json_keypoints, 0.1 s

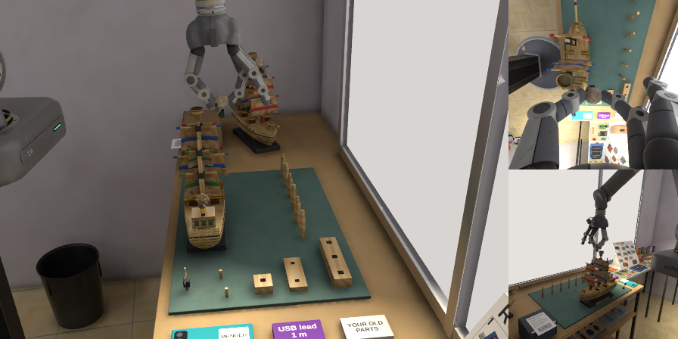R 487 206 346, 5 0 -100, 99 11 5, 22, tips 0 -24 176, 30 95 176, 0 21 178, -30 95 176. Base. Camera 598 -830 668, -4 90 -43, 100 3 -3
{"arm": {"points": [480.9, 206.4, 465.6, 466.0, 203.9, 344.8, 507.4, 208.4, 346.8], "thumb": [0.0, -24.1, 175.6], "index": [30.3, 95.2, 176.5], "middle": [0.0, 20.9, 177.6], "ring": [-30.3, 94.7, 175.9]}, "base": [0.0, 0.0, 0.000]}

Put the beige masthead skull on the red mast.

{"arm": {"points": [458.5, 248.7, 479.5, 450.3, 247.2, 359.0, 477.3, 250.2, 360.2], "thumb": [0.0, -10.5, 170.8], "index": [30.3, 95.0, 176.6], "middle": [0.0, 0.1, 169.8], "ring": [-30.3, 95.5, 175.8]}}
